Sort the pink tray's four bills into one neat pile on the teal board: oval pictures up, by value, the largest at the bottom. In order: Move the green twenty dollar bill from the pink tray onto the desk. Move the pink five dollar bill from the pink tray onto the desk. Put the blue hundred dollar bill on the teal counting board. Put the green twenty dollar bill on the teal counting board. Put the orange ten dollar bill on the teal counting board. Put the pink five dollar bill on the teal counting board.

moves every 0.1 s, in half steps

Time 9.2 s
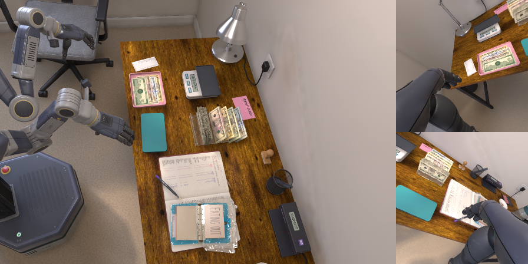C560 R465767389500600502600500497096t515488623i521606624m504606625r487607622l472604602e396779385 L419768478503600499416502446096t515512623i521394624m504394625r487393622l472396602e387763406

R498498499 L498498499
B504502495
B514505483
B526510468
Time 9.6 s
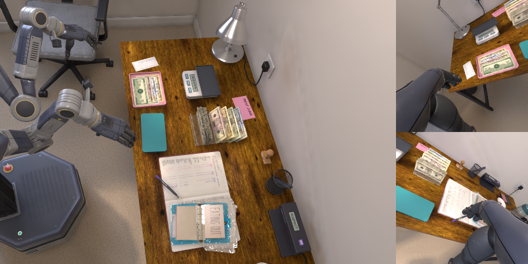C560 R467766386501600502600499494096t515488623i521606624m504606625r487607622l472604602e398779385 L425767477504600499414503449096t515512623i521394624m504394625r487393622l472396602e390763407

B538514454
R506504506 B546516445
B550517440
B549517441
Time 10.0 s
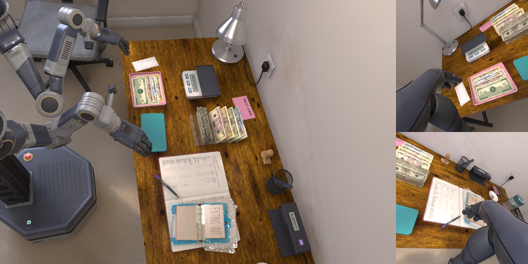C560 R484767380500600501597500477096t515488623i521606624m504606625r487607622l472604602e412779390 L457768477503600498407502464096t515512623i521394624m504394625r487393622l472396602e408763412

L495498496 B543515447
B534512457
B523508471
B511504487
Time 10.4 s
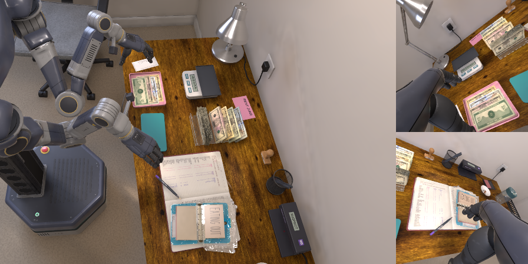C560 R493767374501600501594500466096t515488623i521606624m504606625r487607622l472604602e424779391 L477769472502600498403502475096t515512623i521394624m504394625r487393622l472396602e423763414

hold
hold
hold
hold
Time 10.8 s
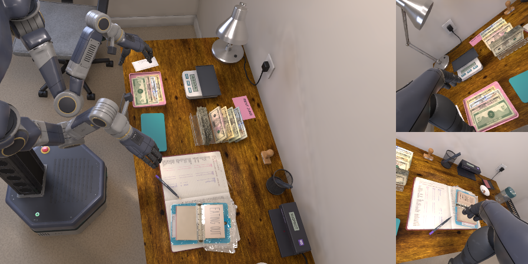C560 R491767373501600501594500466096t515488623i521606624m504606625r487607622l472604602e425779391 L476768472503600498403502475096t515512623i521394624m504394625r487393622l472396602e423763414

hold
hold
hold
hold
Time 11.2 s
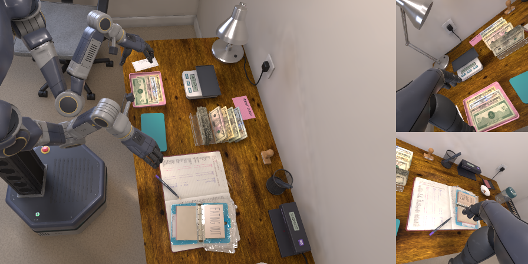C560 R492767373501600501594500466096t515488623i521606624m504606625r487607622l472604602e425779391 L476768472503600498403502475096t515512623i521394624m504394625r487393622l472396602e423763415

R498502500 L498502500
R500512500e500512500 L500512500e502512500
R498524500e502524500 L498524500e502526500
R498536500e502536500 L498536500e502536500
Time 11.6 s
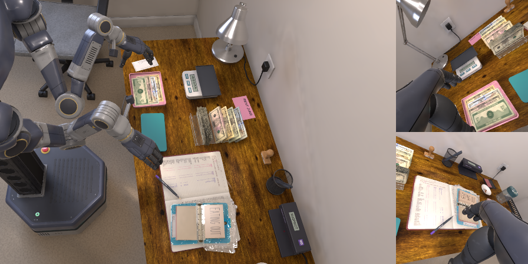C560 R492771373501600501594500466096t515488623i521606624m504606625r487607622l472604602e425782391 L476772472503600498403502475096t515512623i521394624m504394625r487393622l472396602e423766415

R498546500e497544497 L498546500e496544501
R498550501e493548494 L498550500e494548501
R498546501e495544497 L498546501e496546501
R498540500e498540500 L498542501e500542502
